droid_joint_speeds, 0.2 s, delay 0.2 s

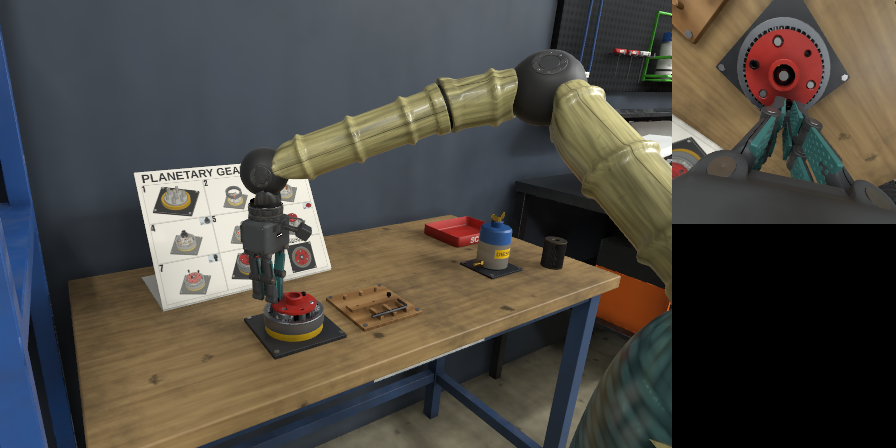R joints 129 15 50 90 -50 -69 25, 780 11 79, 0 -1 -100, -47 88 -1, 9. Torso joints 470. Base. Camera 66 376 473, 77 -56 -31, -58 -81 3

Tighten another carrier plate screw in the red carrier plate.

[0.00, 0.01, 0.00, 0.01, 0.00, 0.02, 0.01, 1.00, 0.000, 0.000, 0.000, 0.00]
